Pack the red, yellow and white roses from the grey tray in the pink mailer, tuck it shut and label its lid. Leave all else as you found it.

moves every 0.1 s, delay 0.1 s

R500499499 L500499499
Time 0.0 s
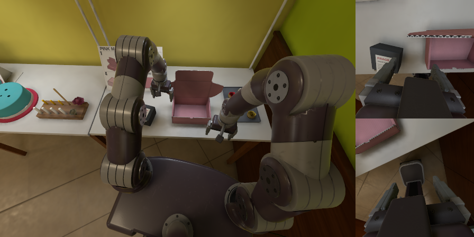C560 R550664323500600500597500475094e553545291 L480673385500600500597500475094e474565338

L496495498501503500500
L491489496502507500500
L482478493503513499500
L472467490504520499500
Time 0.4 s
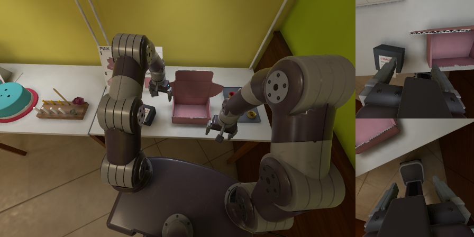C560 R550664323500600500597500474094e553545291 L476669384501600503594500465094e471561334

L465461489504525499500
L464459488505527499500
L464459488505526499500
L465459488505526499500
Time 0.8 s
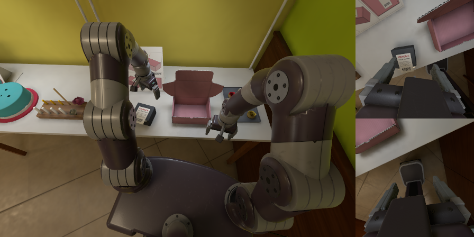C560 R550664323500600500597500474094e553545291 L463654380505599509577502437094e464551326

L471466490503522499500
L479475492502516500500
L488486495501509500500
L495494498501504500500
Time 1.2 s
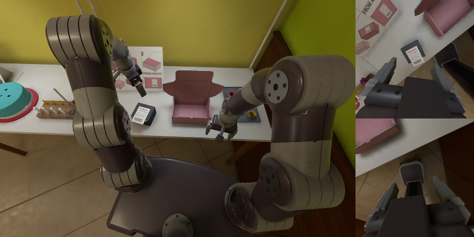C560 R550664324500600500597500474094e553545291 L452642377509599512556505418094e458543316

L499498499
hold
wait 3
L501498498
hold
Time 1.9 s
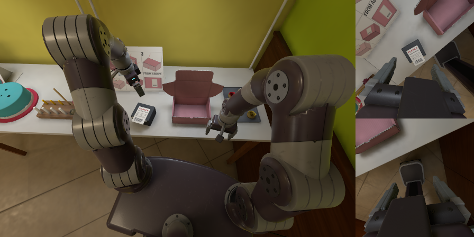C560 R550664323500600500597500474094e553545291 L451641376509599512555506417094e457543315

L501498498
hold
hold
B501499501
B508494509
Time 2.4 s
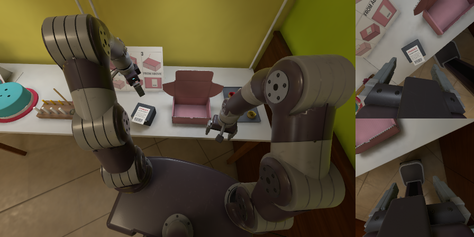C560 R550664323500600500597500474094e553545291 L452641376509599512555506417094e457543314

B519484521
B530474534
B538468543
B543466548
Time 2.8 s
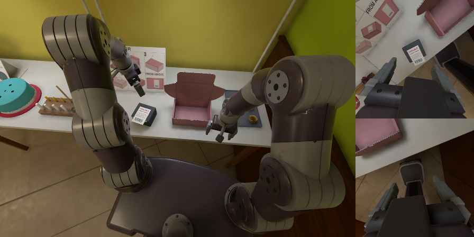C560 R552664324500600500597500474094e557545295 L453641377509599513555506417094e460543316

B542467547
B536471540
B526478530
R497498496 L496498495500500500500 B513489516
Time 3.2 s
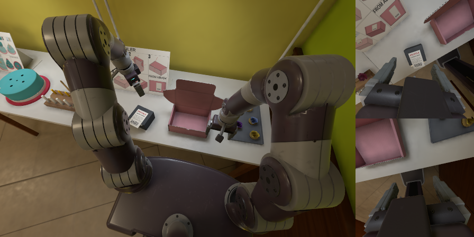C560 R550664323500600500597500474094e552545291 L451641376509599512555505417094e456543313

L497498495
hold
hold
hold
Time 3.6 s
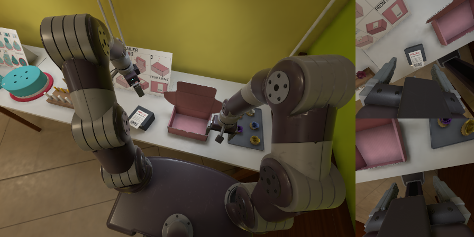C560 R551664323500600500597500475094e553545292 L452640376509599512555506417094e458542315

hold
hold
hold
hold
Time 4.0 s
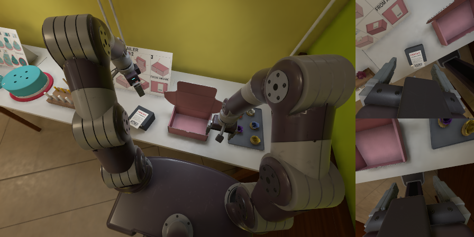C560 R550664323500600500597500474094e553545291 L451641376508599512555505417094e457543314

hold
hold
R507502505501499500480
R515505511
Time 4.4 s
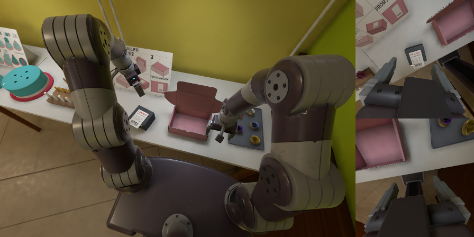C560 R551664324500600500597500475089e554545292 L452641376509599512555505417094e457543315

R527510520502497500500
R536514528504496500500
R543517534504496499500
R545518536504495499500
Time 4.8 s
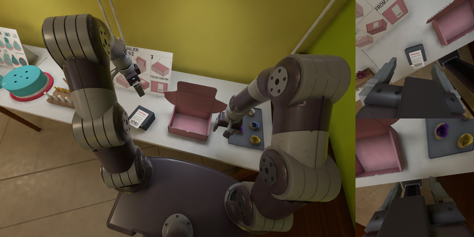C560 R563669334499600504598501479074e562552300 L452641376509599512555505417094e457543314

R546518536505495499500
R546518536505495498500
R546517536505495498500
R546517537505496499500
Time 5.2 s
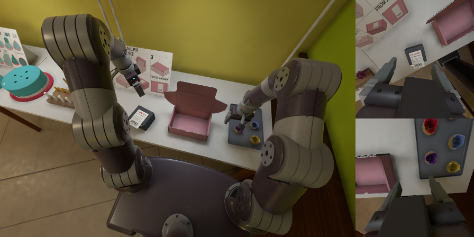C560 R582677350500600509599501486074e573563309 L451641376509599512555505417094e457543314

R546518537505496499500
R546518537505495498500
R546517537506495498500
R546517537506495499500
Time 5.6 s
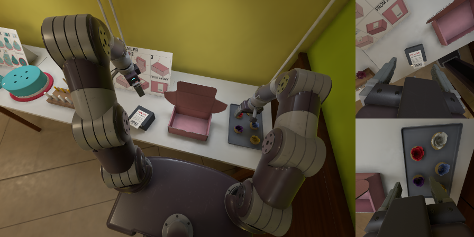C560 R601685366500599515600501493074e585578315 L451641376509599512555505417094e457543314

R544517536505495499500
R540516533505496499500
R531512525504497498500
R519507516503498498500
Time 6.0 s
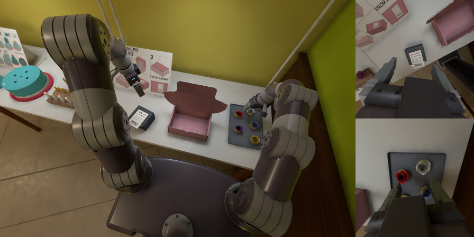C560 R619692380499598520600501500074e593597318 L451641376509599512555505417094e457542314

R509502507
hold
hold
hold
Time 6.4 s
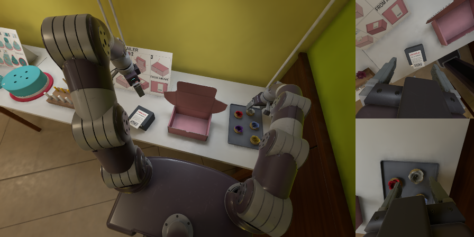C560 R622694383500598522600500501074e594601319 L451641376509599512555505417094e457542314

hold
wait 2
R500498499
hold
hold
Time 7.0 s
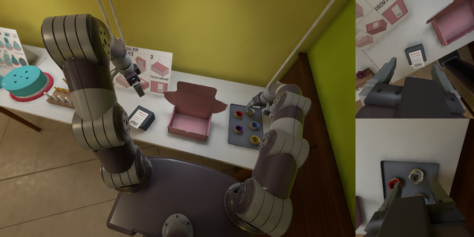C560 R622693383500598522600500501074e594601319 L451641376509599512555505417094e457543314

hold
R502505502
R504512505
R503520504
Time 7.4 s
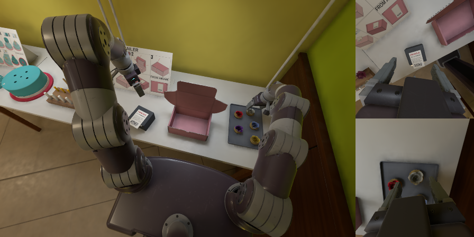C560 R623696385500598522600500501074e594605319 L451641376509599512555505417094e457543314

R502525502
R500525500
R500522499501500500497
R500518499
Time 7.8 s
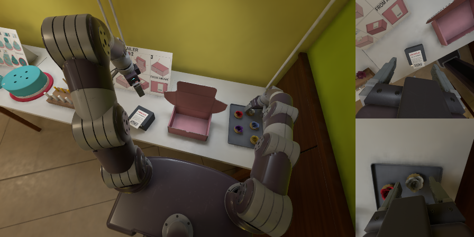C560 R624706385500598522600500501071e594617319 L451641376509599512555505417094e457542314

R500515499501500500497
R499508499
R499502499500500500497
hold
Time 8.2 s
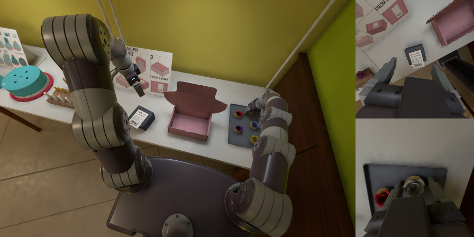C560 R624711385499597522600500501065e594623318 L451641376509599512555505417094e457543314

R499499498500500500497
hold
R500499499500500500497
hold
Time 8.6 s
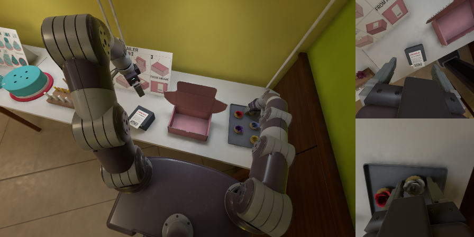C560 R624711385499598522600500501059e594623318 L451641376509599512555505417094e457543314

R499499498501500500497
hold
R500498499500500500497
R500498499
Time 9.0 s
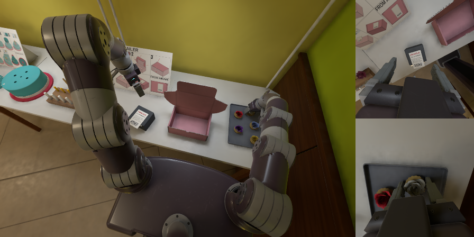C560 R624711385499597523600500501054e594622318 L451641376509599512555505417094e457543314

R499499498500500500497
hold
hold
R500498499
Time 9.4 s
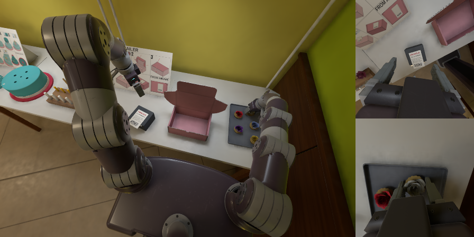C560 R624711385499597522600500501053e594623318 L451641376509599512555505417094e457543314

hold
R500494499
R499485498
R496472495500499500500
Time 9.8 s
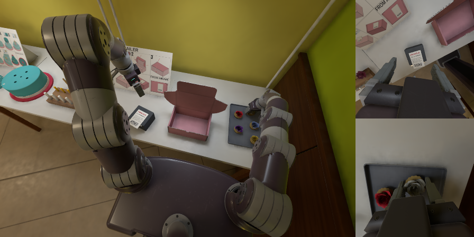C560 R624708385499597523600500501053e594619319 L451641376509599512555505417094e457543314

R490460489500497500500
R478461478500493500500
R465472464499488500500
R456484454498485501500
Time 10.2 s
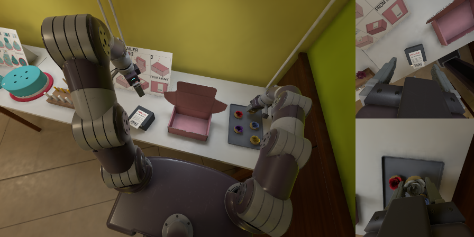C560 R615695377498597523599500511053e592593317 L451641376509599512555505417094e457543314

R453489451496484502500
R453492450495483503500
R453492450494483504500
R453492449493483505500
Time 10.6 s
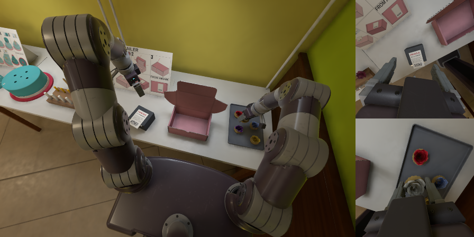C560 R596691357490598517594503534053e585577312 L451641376509599512555505417094e457543314

R453491450493483505500
R452491452494483504500
R449492455495483503500
R445493467497482502500e471486498 Le500501501
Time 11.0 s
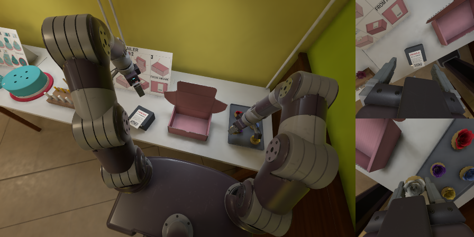C560 R576687337484598506583511555053e576567307 L451641376509599512555505417094e457543314

R440495484498480502500
R439497504499480501500
R441498520500482500500
R443498530502483501500
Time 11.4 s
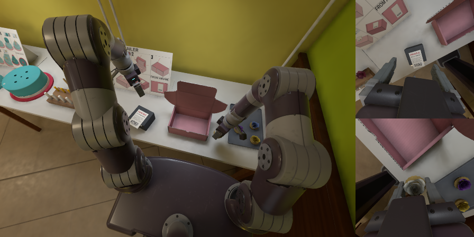C560 R551686337483599500565511575053e560566310 L452641376509599512555505417094e457543314

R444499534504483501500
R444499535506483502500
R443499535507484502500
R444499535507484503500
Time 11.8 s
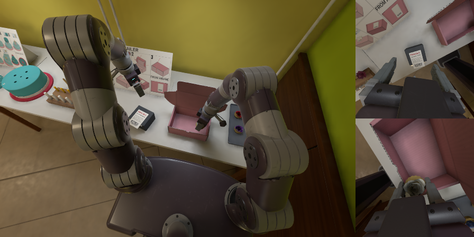C560 R527686351482598502545506589053e544571314 L452641376509599512555505417094e457543314

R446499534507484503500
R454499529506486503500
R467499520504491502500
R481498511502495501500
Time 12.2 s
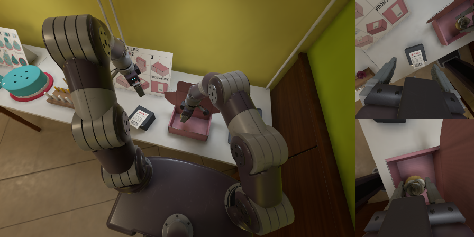C560 R509686363479598505527501596053e535578316 L452641376509599512555505417094e458543314

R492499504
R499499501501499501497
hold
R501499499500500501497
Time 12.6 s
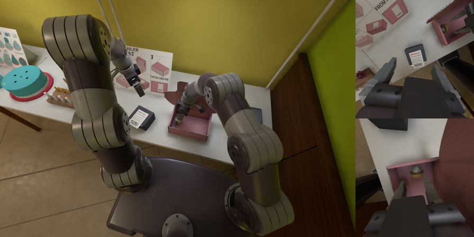C560 R506686365478598505524500597049e534579317 L452641376509599512555505417094e457543314

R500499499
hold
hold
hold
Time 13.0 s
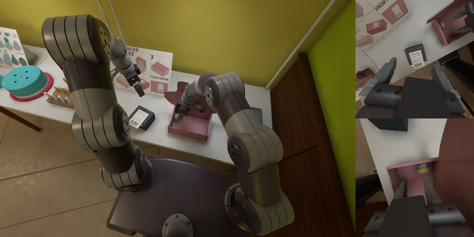C560 R506686365478597505525501597046e534579317 L452641376509599512555505417094e457543314

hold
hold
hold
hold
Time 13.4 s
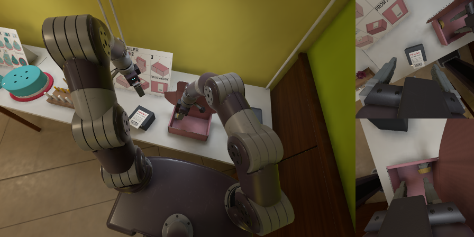C560 R506686365478597505525500597046e534579317 L452641376509599512555505417094e457543314

R501500498500508501528
R502500498499516502500
R502500497499523502500
R502501497499526502500
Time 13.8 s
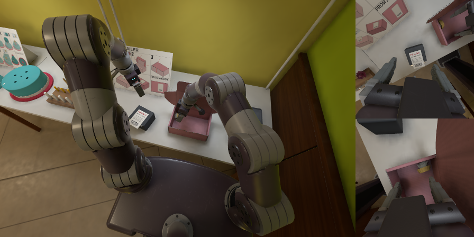C560 R507686364477597509544502590074e534578316 L452641376509599512555505417094e457543314

R503501497499528502500
R503501497498528503500
R503501497498528503500
R503501497499528502500
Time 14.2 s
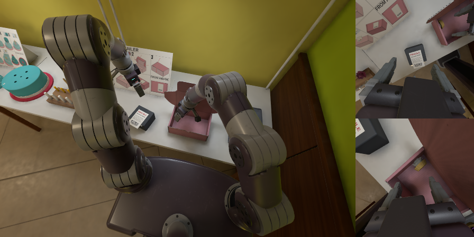C560 R508687364478597514573506568074e534577315 L452641376509599512555505417094e457543314

R503501498499528502500
R503503499499528503500
R504506502499528503500
R504509506498528502500
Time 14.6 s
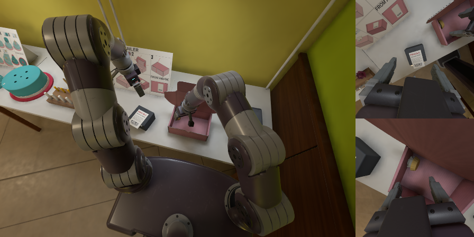C560 R509689364483596522596511527074e532576315 L452641376509599512555505417094e457543314

R505514510498528502500
R506516514499528503500
R506515514500524503500
R505512511500520502500
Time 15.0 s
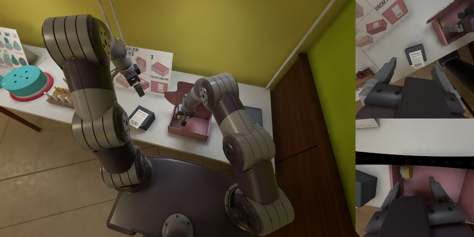C560 R511696370489596525598514488074e531582319 L452641376509599512555505417094e457543314

R504507506500512501500
R502502501
hold
hold
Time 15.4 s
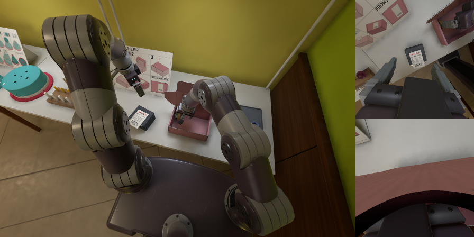C560 R512698371491596526596515478074e531585320 L452641376509599512555505417094e457543314

hold
hold
R501499498
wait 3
R501500499
R501503499
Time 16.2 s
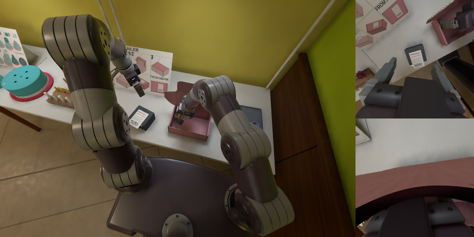C560 R512698371491596526596515478074e531585320 L452641376509599512555505417094e457543314

R501504499
R501504499
R501503499
R500502499
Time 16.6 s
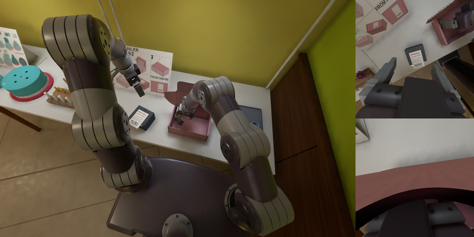C560 R512700371491596526596515478074e530586320 L452641376509599512555505417094e457543314

R500501499
hold
R501500498
R501501498
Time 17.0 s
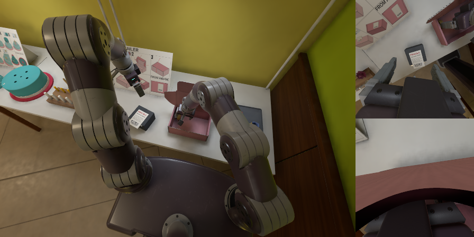C560 R512700371491596526596515478074e530587320 L452641376509599512555505417094e457543314

hold
R501500499
R501500499
R500501499
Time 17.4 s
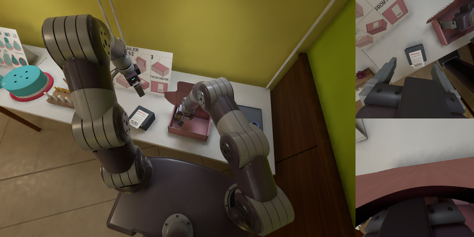C560 R512701371491596526596515478074e530587321 L452641376509599512555505417094e457543314

R500501499
hold
R501500499
R501501499
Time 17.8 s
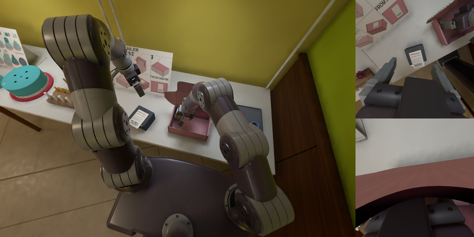C560 R512702371491596526596515478074e530588321 L452641376509599512555505417094e457543314

hold
hold
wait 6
R502499499
R504499498
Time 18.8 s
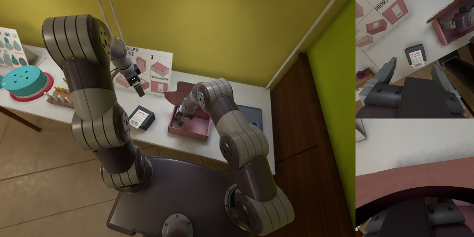C560 R512702371490596526596515478074e530588321 L452641376509599512555505417094e457543314

R506499498
R507499498
R507499497
R506500497
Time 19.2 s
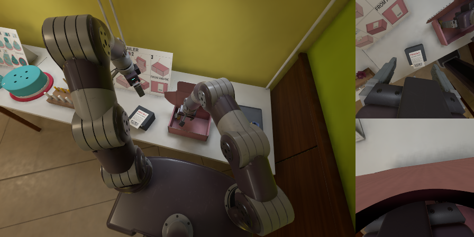C560 R514702371491596526596515478074e531588321 L452641376509599512555505417094e457543314

R506500498
R506499499
R506499498
R506500498
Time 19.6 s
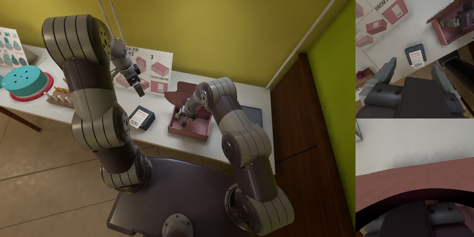C560 R516702370491596526596515478074e533587321 L452641376509599512555505417094e457543314

R506501498
R506501497
R506501497
R507501498
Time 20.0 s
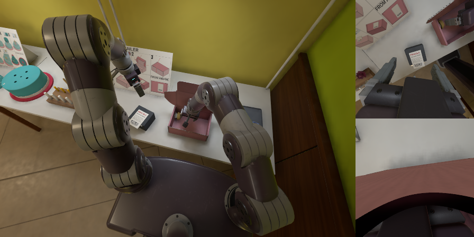C560 R519703370491596526596515478074e534587321 L452641376509599512555505417094e457543314

R507500498
R506500498
R506501497
R506501497
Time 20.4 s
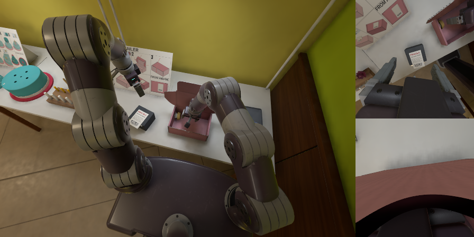C560 R521703369491596526596515478074e536587322 L452641376509599512555505417094e457543314

R506501498
R505501498
R506502498
R506502498
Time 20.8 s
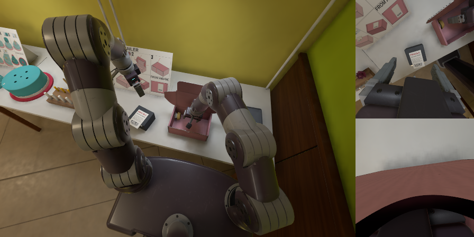C560 R523704369491596526596515478074e537588322 L452641376509599512555505417094e457543314

R505501498
R505500497
R505498498
R505496498
